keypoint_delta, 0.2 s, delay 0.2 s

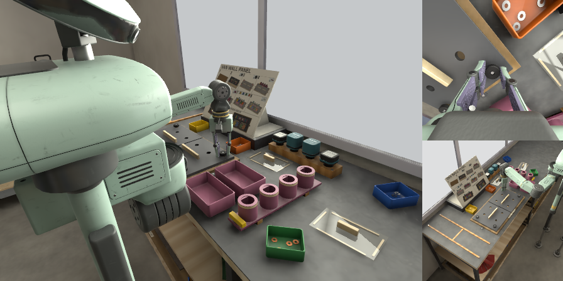R 13 464 900, 0 100 0, 99 0 -16, 28. Base. Camera 514, -3 42 91, 100 7 0

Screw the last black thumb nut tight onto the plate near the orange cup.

R499500500518500523482500478 B500500500
